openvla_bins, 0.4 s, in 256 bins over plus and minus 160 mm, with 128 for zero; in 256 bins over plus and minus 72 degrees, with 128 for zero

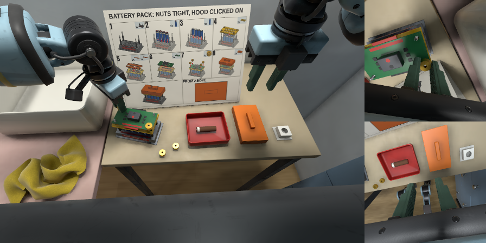R 176 -83 379, -1 53 85, 100 -4 3, 35. L -189 -48 510, 0 53 85, -74 -57 36, 18. Base. Head -3 58. Camera 1297, 0 -54 -84

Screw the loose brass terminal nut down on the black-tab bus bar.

128 128 128 128 128 128 82 128 129 128 127 106 92 67 128 128 128 128 128
